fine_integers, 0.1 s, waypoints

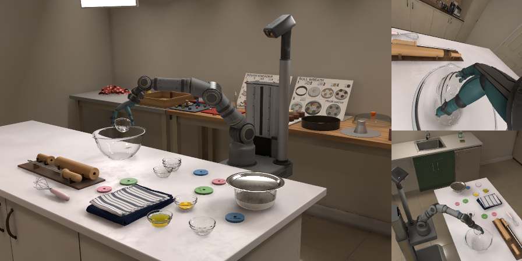R 522 -350 167, 22 18 -96, 64 -77 0, 77, tips 16 -10 103, 20 83 106, 2 77 106. Base. Camera 1813 1171 614, -74 -62 -24, -64 77 -2
52197,-34983,16705,-28375,-10214,-4189,7696,1557,-967,10342,1974,8261,10636,242,7718,10558,0,0,0

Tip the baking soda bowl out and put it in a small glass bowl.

52326,-34559,17103,-28635,-11253,-2275,6310,1520,643,10642,1942,7583,10827,252,7202,10552,-27,-18,0
